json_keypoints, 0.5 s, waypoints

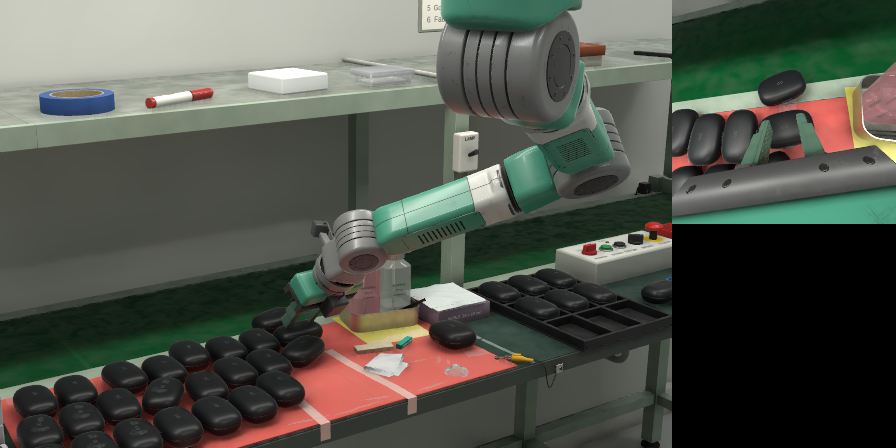R 541 -59 46, 68 7 -73, 11 -99 0, 35. Camera -801 718 639, 81 -51 -27, -53 -85 0
{"arm": {"points": [459.5, -67.3, 134.1, 538.1, -31.3, 46.5, 544.0, -85.9, 46.5]}}

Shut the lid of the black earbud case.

{"arm": {"points": [461.8, -82.9, 140.6, 540.4, -47.0, 52.9, 546.2, -101.6, 53.0]}}
